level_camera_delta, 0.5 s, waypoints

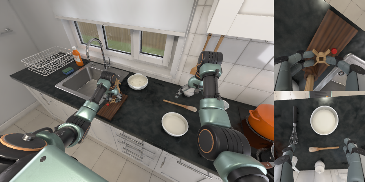R 298 466 423, 0 100 0, -90 0 43, 126, tips 0 -75 146, 12 74 147, -12 74 147. L -170 639 555, -1 100 8, -100 0 -3, 24, tips 0 22 129, 12 -19 131, -12 -19 130. Base. Head 26 44. Camera 712, 0 69 72, 100 0 0

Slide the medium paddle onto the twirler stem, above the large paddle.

R500500500 L506378530523526502485t500495498i500505498m500505498 B500500500
